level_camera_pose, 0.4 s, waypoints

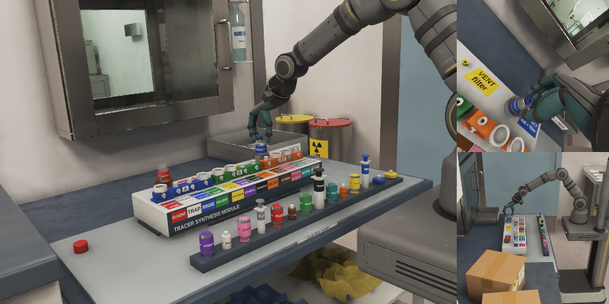R 74 232 1052, 0 100 1, -61 0 79, 31, tips 13 17 105, 20 60 105, 6 61 106. Base. Camera 1145, -2 25 97, 100 7 0
R519558513500600501439500579031t500500500i500500500m500500500 B500500500

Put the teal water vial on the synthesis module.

R534554507500600500438500579035t500498500i500502500m500502500
